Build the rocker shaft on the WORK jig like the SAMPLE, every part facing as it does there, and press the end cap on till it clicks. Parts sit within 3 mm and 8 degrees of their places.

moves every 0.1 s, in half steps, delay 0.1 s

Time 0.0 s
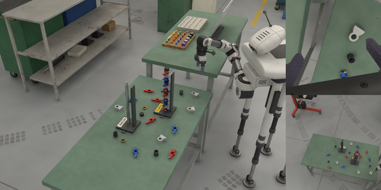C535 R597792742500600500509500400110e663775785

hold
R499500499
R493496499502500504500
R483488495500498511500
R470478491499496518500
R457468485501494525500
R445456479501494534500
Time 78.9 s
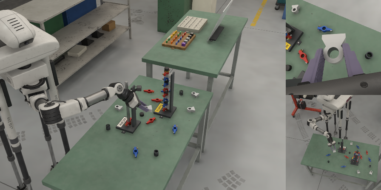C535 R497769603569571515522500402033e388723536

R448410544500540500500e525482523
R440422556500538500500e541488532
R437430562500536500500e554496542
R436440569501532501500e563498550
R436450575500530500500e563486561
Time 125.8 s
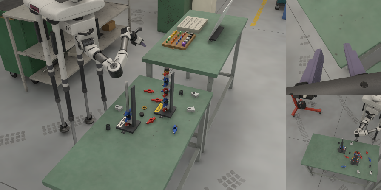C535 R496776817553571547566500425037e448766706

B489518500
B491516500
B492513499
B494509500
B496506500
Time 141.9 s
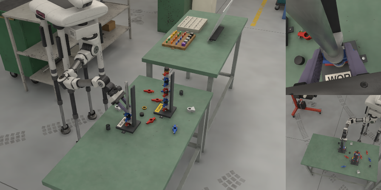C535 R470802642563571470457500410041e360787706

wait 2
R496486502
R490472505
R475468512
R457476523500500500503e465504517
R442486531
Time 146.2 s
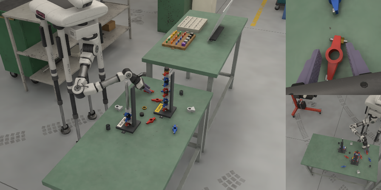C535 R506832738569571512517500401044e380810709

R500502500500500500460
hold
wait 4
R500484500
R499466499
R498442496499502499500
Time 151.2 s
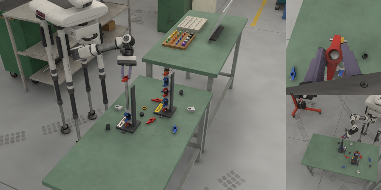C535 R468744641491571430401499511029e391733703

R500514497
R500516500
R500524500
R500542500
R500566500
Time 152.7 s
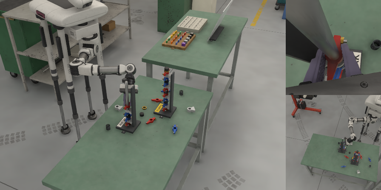C535 R469795640490571430401499513029e386757697

R500506500500502500508
R500502500500500500500
hold
hold
hold
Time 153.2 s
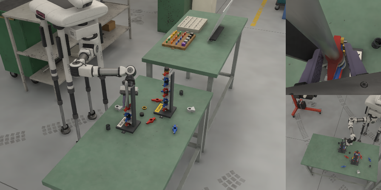C535 R469797640490571430401499513039e386758697

hold
hold
R500486503
R500474508
R502470524
R504478542
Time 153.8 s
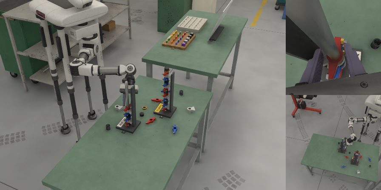C535 R469794641490570430401499513037e386757697

R508486559
R508490565500500500505
R501496552500498500500
R490500532501494501500
R472504504501488501500
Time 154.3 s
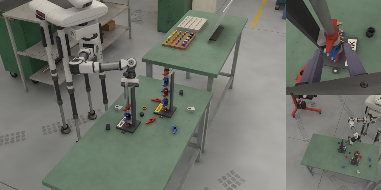C535 R470791654491570429401499512037e385755698

R457508485500480500500
R435516467500472500500
R422526461500466500500
R415542457500464500500
R416554458500464500500
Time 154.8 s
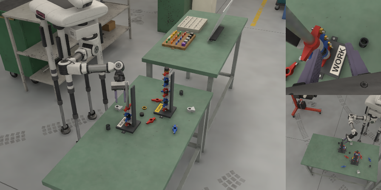C535 R456795649506571430400499490042e366757702

R421566462501466499500
R429572465501468499500
R441572470500474500500
R454566473500480500500
R472560477500488500500
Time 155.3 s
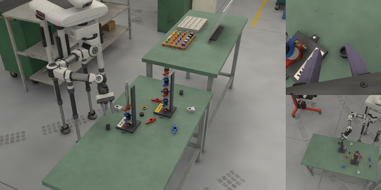C535 R438812640525571434407500464042e342769714

R489556476500492500500
R502546480
R505534483
R504516490
hold
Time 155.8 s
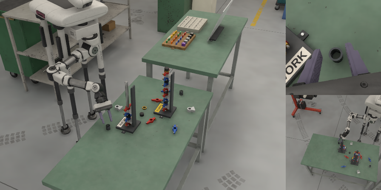C535 R436823635528571435409500459042e340777716

hold
R501510496
R502520491
R502532491
R501536496
R500534497
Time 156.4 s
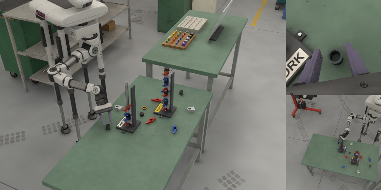C535 R437827634528571436409500459042e341779715

R500526500500500500460
R500514500500500500460
R500506500500500500460
hold
hold
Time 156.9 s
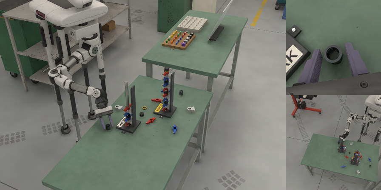C535 R437832634528571436409500459042e342783716

R500500500500500500472
hold
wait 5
R500484500
R500466500
R500440500
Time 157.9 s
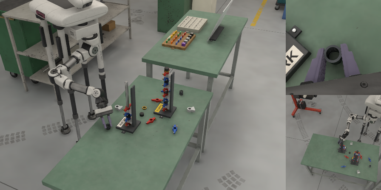C535 R437831634528571436409500459026e342782716

R503422503e498448493
R512404505500496500500
R522392509500494500500
R526388510500490500500
R527386512500486500500
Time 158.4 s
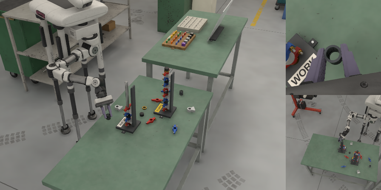C535 R440809635530571436410500457026e342770714

R526386513500482500500
R527384512500480500500
R527384512500476500500
R529384513500472500500
R526384513500468500500
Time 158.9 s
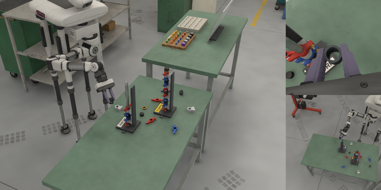C535 R446780637540571442418499442026e344756713

R527384512500466500500
R527388512500462500500
R526394513500460500500
R525406512500462500500
R522420509500468500500
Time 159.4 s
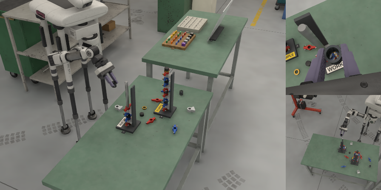C535 R453752640556571458440500420026e350746711

R530446506500476500500
R541468503500482500500
R555490499500488500500
R561504496
R554512498
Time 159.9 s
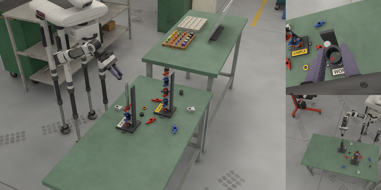C535 R463742641562572469455500411026e360742707

R538510497499500499500
R518504498
hold
hold
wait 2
R506506500
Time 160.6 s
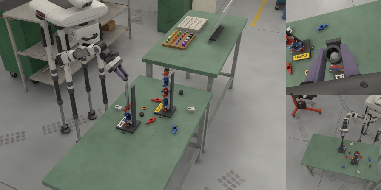C535 R469744641563571468456500410026e366742705

R511512500
R511516500
R506514500
R500516500
R499522499
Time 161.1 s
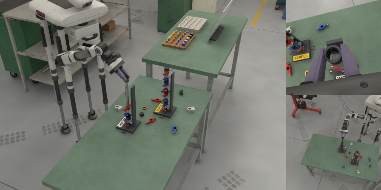C535 R471746641563571469456500410026e367743704

R499540499
R500560500
R500584500
R500600500
R500608500
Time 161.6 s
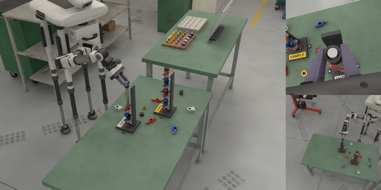C535 R471758641563571468456499410026e363750704

R500608500
R500606500
R500598500
R500578500
R499554501
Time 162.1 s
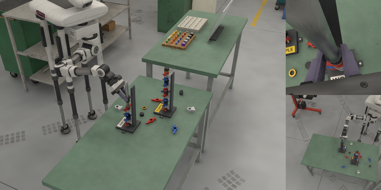C535 R471785641563571469456500410026e359764704

R499530501
R499516499500500500510
R499506499500500500508
R500504500
hold
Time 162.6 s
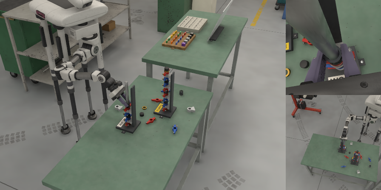C535 R471793641563571469456500410026e358768705

hold
hold
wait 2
R497484500
R492472503
R474468511
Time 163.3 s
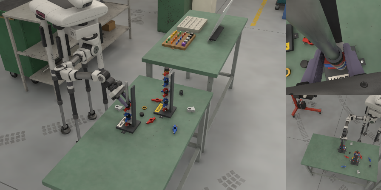C535 R471791641563571469456500410034e358768705

R454478523501500501540
R440486532500500500540
R441494538500500500540
R458504543501502501540
R483512547503506503540
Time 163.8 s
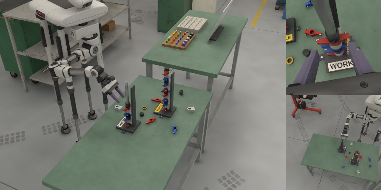C535 R459787648563571468455500410058e347766710

R509524560503508506534
R527534574503512506500
R541542585503514506500
R550548587503516506500
R559552574503514506500
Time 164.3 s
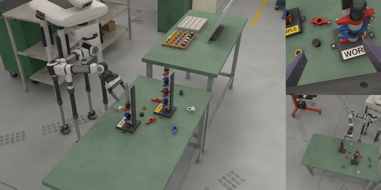C535 R464794665557574464447500415100e344764712

R566550558501514501500
R573548533501512499500
R580546511498510496500
R586546484497510497500
R589548463496512496500
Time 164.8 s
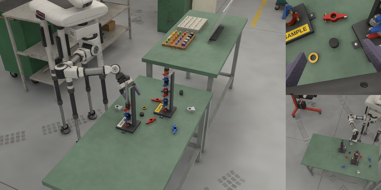C535 R481806675553574459438500421100e358766704

R584546439496514496500
R573542424497516494500
R559534418497514497500
R545532425497512497500
R533538441
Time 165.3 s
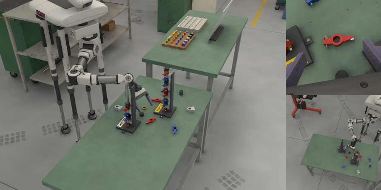C535 R500817659549572451430499429100e380774698

R524546457499504499500
R517544472
R511534483
R505520491
hold
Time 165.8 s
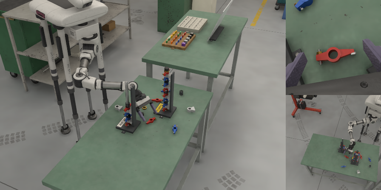C535 R505827651548571449428499431100e388779698

hold
hold
R501506499500502500500
R504514496500504500500
R504524496
R503526497500502500500
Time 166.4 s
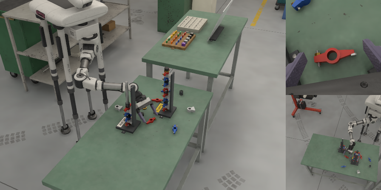C535 R506829650547571448427499432100e389781698

R500522500
R501516501500500500460
R500510500500500500460
R500506500500500500460
hold
